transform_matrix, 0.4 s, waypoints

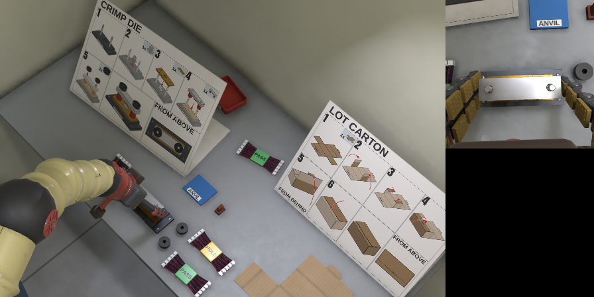R 615 -76 838, 37 -20 -91, -49 -87 0, 103. Base. Camera -167 -394 2489, 51 9 -86, 27 -96 6
matrix: 0.792 -0.486 0.370 0.615 -0.442 -0.874 -0.201 -0.076 0.421 -0.004 -0.907 0.838; gripper: 0.103
base: 0.000 0.000 0.000

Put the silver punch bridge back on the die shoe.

matrix: 0.793 -0.486 0.368 0.615 -0.440 -0.874 -0.205 -0.076 0.422 0.001 -0.907 0.838; gripper: 0.115
